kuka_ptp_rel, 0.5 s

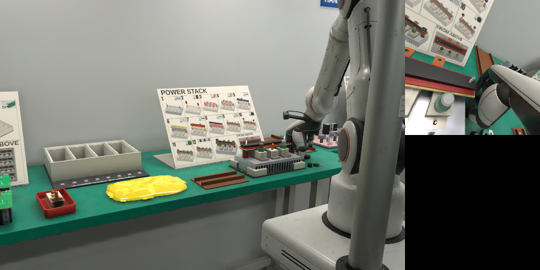R joints 34 20 118 55 9 -68, 578 -292 -3, 1 -1 -100, 92 -39 1, 0, tips 24 51 154, 26 83 156, 9 61 97, -14 57 87, -30 57 78. Torso joints 428. Base. Camera -399 670 398, 85 -48 -22, -49 -87 2

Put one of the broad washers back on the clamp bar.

PTP_REL {A1 -0.05, A2 -1.33, A3 -0.19, A4 -8.38, A5 1.03, A6 7.99}
SET_middle({middle_x 0.1, middle_y 1.4, middle_z -3.9})
SET_ring({ring_x -0.9, ring_y 2.5, ring_z -4.1})
SET_little({little_x -0.7, little_y 0.9, little_z -2.5})
